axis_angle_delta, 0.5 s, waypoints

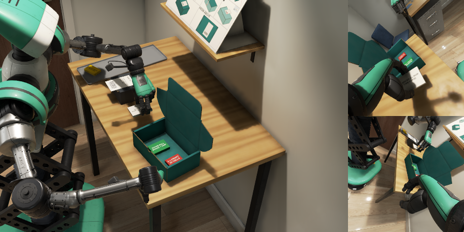R 456 -383 141, 0 1 -100, -1 100 1, 26, tips 14 27 125, 24 67 125, 6 67 126, -10 41 66, -21 39 59. L 437 69 119, 0 0 -100, -43 91 0, 51, tips 14 -12 124, 24 -78 125, 6 -78 125, -10 -42 56, -22 -41 51. Base. Camera 480 -1266 1255, 5 75 -66, 100 -5 2

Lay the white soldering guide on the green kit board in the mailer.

right position: 0.0 0.0 0.0; rotation: 0.99 0.11 -0.11 0.1; gripper: 2.6; thumb: 0.0 0.0 0.0; index: 0.0 0.0 0.0; middle: 0.0 0.0 0.0; ring: 0.0 0.0 0.0; little: 0.0 0.0 0.0
left position: 6.3 -10.0 -0.9; rotation: -0.01 -0.04 1.00 6.3; gripper: 3.6; thumb: 0.2 -1.9 -0.2; index: 0.0 0.9 -0.1; middle: 0.0 0.8 -0.2; ring: 0.0 -0.1 -0.1; little: 0.1 0.1 0.1
base: 0.0 0.0 0.0
